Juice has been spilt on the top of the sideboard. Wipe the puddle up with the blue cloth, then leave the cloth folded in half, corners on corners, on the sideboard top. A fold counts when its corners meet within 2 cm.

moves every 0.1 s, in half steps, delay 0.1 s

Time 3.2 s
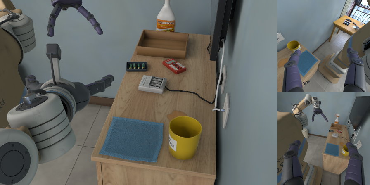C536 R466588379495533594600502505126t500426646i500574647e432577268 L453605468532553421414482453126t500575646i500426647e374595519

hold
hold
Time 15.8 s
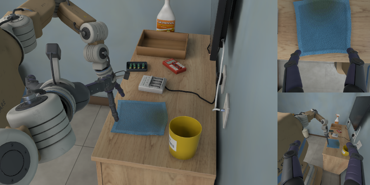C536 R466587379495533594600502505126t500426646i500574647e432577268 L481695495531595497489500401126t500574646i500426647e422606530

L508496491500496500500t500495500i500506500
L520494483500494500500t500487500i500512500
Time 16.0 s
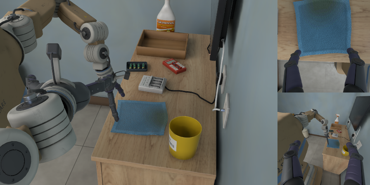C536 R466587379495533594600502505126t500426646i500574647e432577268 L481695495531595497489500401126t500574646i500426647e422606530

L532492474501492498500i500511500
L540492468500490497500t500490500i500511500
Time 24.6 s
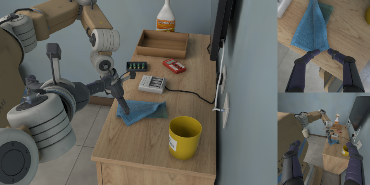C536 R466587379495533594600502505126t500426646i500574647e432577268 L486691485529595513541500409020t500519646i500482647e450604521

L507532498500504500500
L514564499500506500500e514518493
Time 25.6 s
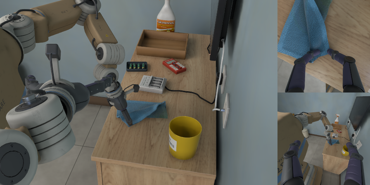C536 R466587379495533594600502505126t500426646i500574647e432577268 L489704485530595512536500407019t500518645i500482646e452608520

Li500504501
Lt500496501
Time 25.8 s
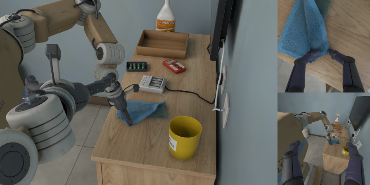C536 R466587379495533594600502505126t500426646i500574647e432577268 L489704485530595512536500407017t500517646i500483646e452608520

Lt500501500i500505500
Li500505500
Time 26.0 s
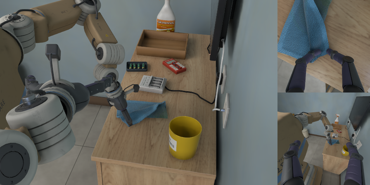C536 R466587379495533594600502505126t500426646i500574647e432577268 L489704484530595511536500407013t500515646i500485647e452608520

Li500505500
Li500504500
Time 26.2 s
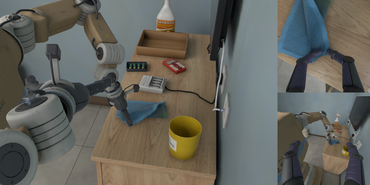C536 R466587379495533594600502505126t500426646i500574647e432577268 L489704485530595511536500407012t500516646i500488646e452608520

Li500504500
Li500504501
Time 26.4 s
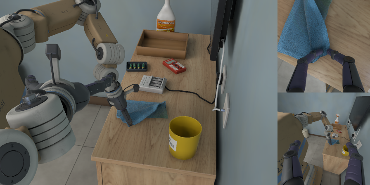C536 R466587379495533594600502505126t500426646i500574647e432577268 L489704485530595511536500407010t500516645i500490646e452608520

hold
Lt500496499i500505498
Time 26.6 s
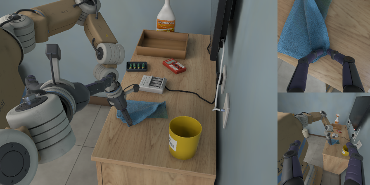C536 R466587379495533594600502505126t500426646i500574647e432577268 L489704485530595511536500407008t500516645i500492646e452608520

Lt500485494i500520489
Lt500475488i500531479
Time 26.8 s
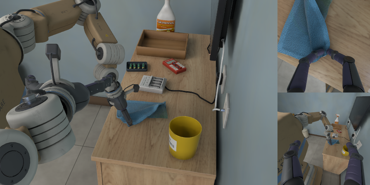C536 R466587379495533594600502505126t500426646i500574647e432577268 L489704485530595511536500407004t500515645i500495645e452608520

Lt500475487i500532477
L496502502
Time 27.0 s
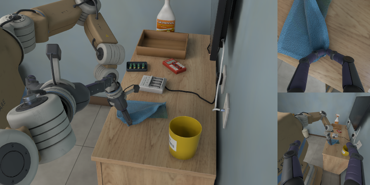C536 R466587379495533594600502505126t500426646i500574647e432577268 L490705484530595511536500407001t500513644i500496644e452608520

L499494504
L502484507
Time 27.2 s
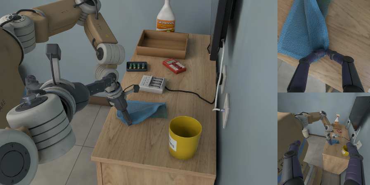C536 R466587379495533594600502505126t500426646i500574647e432577268 L490704485529595511536500407000t500512644i500495644e452608520

L504472514
L502464525
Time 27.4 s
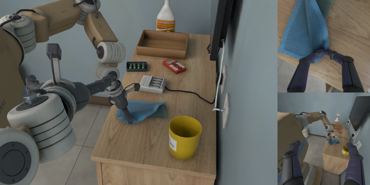C536 R467587379495533594600502505126t500426646i500574647e432577268 L490703486529595511536500407000t500512644i500495644e451608520

L496466539
L490470549
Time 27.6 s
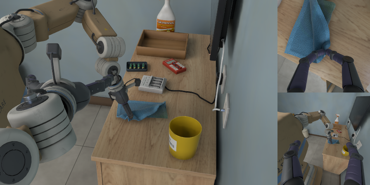C536 R466587379494533594600502505126t500426646i500574647e432577268 L490699489529595511536500407000t500512644i500495644e448606522

L484480554
L480488556
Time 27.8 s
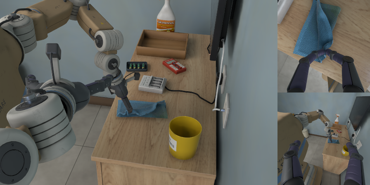C536 R466587379495533594600502505126t500426646i500574647e432577268 L489697495529595511535500407000t500512644i500495644e442605525

L476500553
L474508546
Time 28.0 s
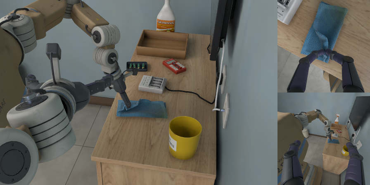C536 R466587379495533594600502505126t500426646i500574647e432577268 L487696501529595511536500407000t500512644i500495644e435605528

L475514534
L478516523
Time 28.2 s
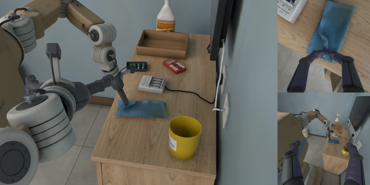C536 R466587379494533594600502505126t500426646i500574647e432577268 L485698506529595511536500407000t500512644i500495644e429605529

L484516513
L488514505
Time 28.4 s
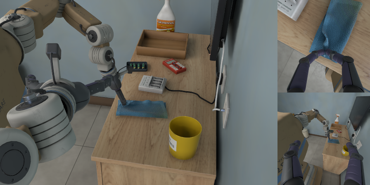C536 R466587379494533594600502505126t500426646i500574647e432577268 L483700508529595511536500407000t500512644i500495644e426605530

L492508501
L496500499
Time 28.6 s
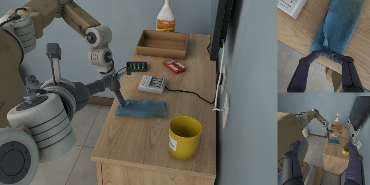C536 R466587379495533594600502505126t500426646i500574647e432577268 L482702508529595511536500407000t500512644i500495644e425605530

hold
hold
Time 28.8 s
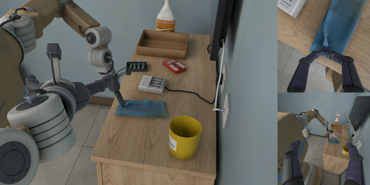C536 R466587379495533594600502505126t500426646i500574647e432577268 L482702508529595511536500407000t500512644i500495644e425605530

Lt500478488i500532478
Lt500486493i500521487
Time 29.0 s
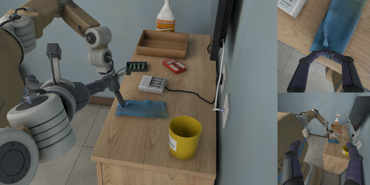C536 R466587379495533594600502505126t500426646i500574647e432577268 L482702508529595511536500407000t500512644i500495644e425605530

Lt500503499i500497498
Lt500515502i500479502
